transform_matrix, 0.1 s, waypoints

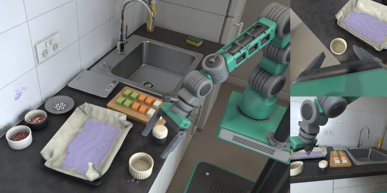R 362 481 119, 31 48 -83, 84 -54 0, 110. Camera 155 1143 867, 29 -73 -62, -90 -43 8
matrix: 0.440 0.844 0.306 0.362 0.698 -0.536 0.475 0.481 0.565 0.005 -0.825 0.119; gripper: 0.110

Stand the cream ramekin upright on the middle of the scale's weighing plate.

matrix: 0.441 0.843 0.307 0.360 0.695 -0.538 0.477 0.486 0.568 0.003 -0.823 0.115
